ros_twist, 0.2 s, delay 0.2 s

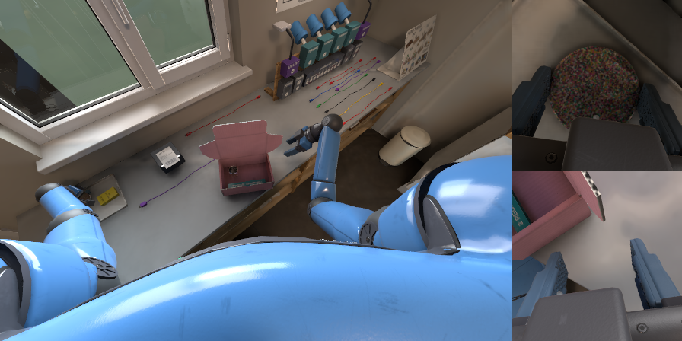R 545 -242 146, 21 54 -81, 92 -39 -2, 65. L 491 776 22, 25 42 -87, 86 -51 0, 88. Base. Camera 95 -10 800, 47 -8 -88, -16 -99 0

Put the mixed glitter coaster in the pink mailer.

right_twist: {linear: {x: 0.000, y: 0.000, z: 0.000}, angular: {x: 0.00, y: 0.00, z: 0.00}}
right_gripper: {position: 0.065}
left_twist: {linear: {x: 0.004, y: -0.090, z: 0.100}, angular: {x: -0.01, y: 0.00, z: -0.17}}
left_gripper: {position: 0.078}
cmd_vel: {linear: {x: 0.000, y: 0.000}, angular: {z: 0.00}}
